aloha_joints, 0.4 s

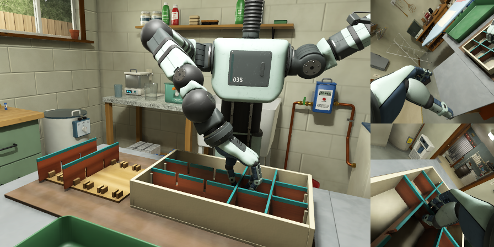R joints 104 17 47 73 14 -35 -92, 560 -30 62, -4 3 -100, 14 99 3, 15, tips 12 25 105, 18 53 106, 3 52 105, -11 53 102. L joints 156 56 55 115 73 -10 -34, 468 283 312, 0 0 -100, -100 0 0, 81, tips 13 10 103, 18 -89 104, 3 -89 105, -11 -90 102. Torso joints 741. Base. Camera 1095 -84 334, -96 -14 -25, -15 99 3
[2.716, 0.972, 0.958, 2.016, 1.280, -0.166, -0.592, 1.00, 0.013, 0.010, 0.103, 0.018, -0.089, 0.104, 0.003, -0.089, 0.105, -0.011, -0.090, 0.102, 1.821, 0.301, 0.829, 1.272, 0.241, -0.611, -1.602, 0.18, 0.012, 0.025, 0.105, 0.018, 0.053, 0.106, 0.003, 0.052, 0.105, -0.011, 0.053, 0.102, 0.741, 0.000, 0.000, 0.000]

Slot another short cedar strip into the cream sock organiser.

[2.716, 0.972, 0.959, 2.016, 1.281, -0.166, -0.591, 1.00, 0.013, 0.010, 0.103, 0.018, -0.089, 0.104, 0.003, -0.089, 0.105, -0.011, -0.090, 0.102, 1.940, 0.338, 0.835, 1.337, 0.274, -0.660, -1.560, 0.24, 0.012, 0.023, 0.105, 0.018, 0.056, 0.106, 0.003, 0.055, 0.105, -0.011, 0.056, 0.102, 0.741, 0.000, 0.000, 0.000]
